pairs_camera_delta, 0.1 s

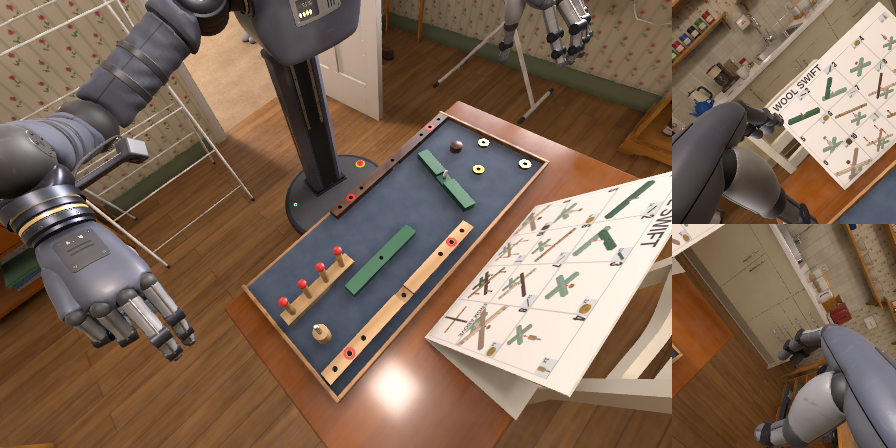R -203 117 351, 16 81 57, 76 27 -60, 74, tips 15 2 124, 24 89 125, 6 93 125, -10 40 66, -22 39 60. L 335 -288 514, 30 73 61, -38 -50 78, 96, tips 15 12 123, 21 -106 124, 4 -106 125, -13 -107 122, -28 -104 102. Base. Camera 659, -14 -51 -85

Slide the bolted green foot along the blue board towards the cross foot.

R: position x=+38 y=-31 z=+10 rotation rx=-0.3 ry=-3.7 rz=-4.2 grip=-23 thumb thumb_x=+0 thumb_y=+13 thumb_z=+0 index index_x=+0 index_y=-12 index_z=+0 middle middle_x=+1 middle_y=-12 middle_z=+0 ring ring_x=+0 ring_y=+0 ring_z=+0 little little_x=+0 little_y=+0 little_z=+0 | L: position x=+0 y=+0 z=+0
